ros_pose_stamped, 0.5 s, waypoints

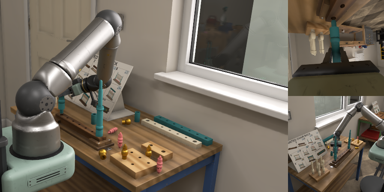R 391 418 146, -45 79 -42, -87 -50 0, 24. Base. Camera -441 -921 657, 68 66 -31, 71 -70 7
pose: {position: {x: 0.3908, y: 0.4176, z: 0.1461}, orientation: {x: -0.730, y: 0.421, z: 0.466, w: 0.269}}
gripper: {position: 0.0244}
base: {forward: 0.0000, left: 0.0000, turn_left: 0.000}

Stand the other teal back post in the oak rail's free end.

pose: {position: {x: 0.3910, y: 0.4175, z: 0.1356}, orientation: {x: -0.730, y: 0.421, z: 0.466, w: 0.269}}
gripper: {position: 0.0000}
base: {forward: 0.0000, left: -0.0002, turn_left: 0.000}
